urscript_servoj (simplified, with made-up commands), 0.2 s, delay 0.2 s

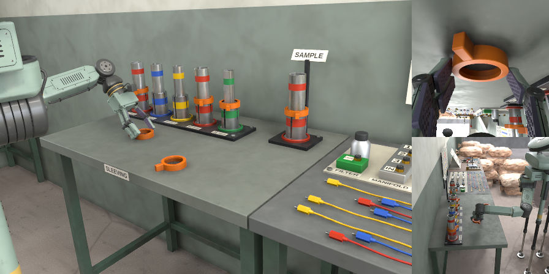R joints -78 80 81 82 62 90 79, 708 206 15, 7 -64 -77, 99 11 0, 69. Torso joints 618. Base. Camera -59 -757 412, 71 62 -34, 65 -76 -5
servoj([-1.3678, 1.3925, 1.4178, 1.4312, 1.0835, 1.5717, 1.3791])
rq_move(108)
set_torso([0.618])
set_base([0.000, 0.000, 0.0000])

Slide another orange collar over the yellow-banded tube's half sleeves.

servoj([-1.3729, 1.4256, 1.3884, 1.4495, 1.0612, 1.5616, 1.3070])
rq_move(141)
